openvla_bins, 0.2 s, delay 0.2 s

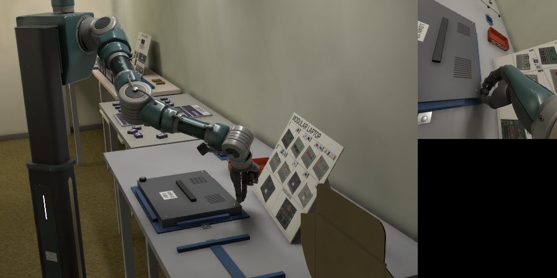R 91 166 1718, 4 96 28, 19 -29 94, 16, tips 14 30 125, 24 61 125, 6 61 126, -10 43 56, -22 42 51. Base. Camera 704, -4 -96 -28

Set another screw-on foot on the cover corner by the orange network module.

126 129 128 128 128 128 4 128 128 128 128 128 128 128 128 128 128 128 128 128 128 128 128 128 128
